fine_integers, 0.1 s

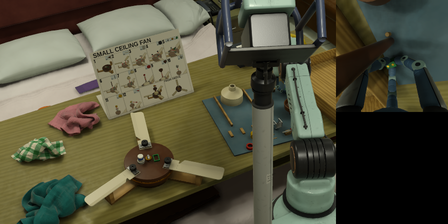R 543 -360 30, -19 -17 -97, 86 45 -25, 13, tips 0 -14 146, 13 7 145, -13 8 146. Base. Camera -707 728 1290, 70 -28 -65, -42 -91 -6
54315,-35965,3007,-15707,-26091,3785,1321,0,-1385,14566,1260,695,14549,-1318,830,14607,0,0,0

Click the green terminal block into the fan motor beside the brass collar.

54320,-35966,4593,-15708,-26093,3784,0,0,-95,13866,-330,-117,13552,480,-254,13449,13,-5,-3
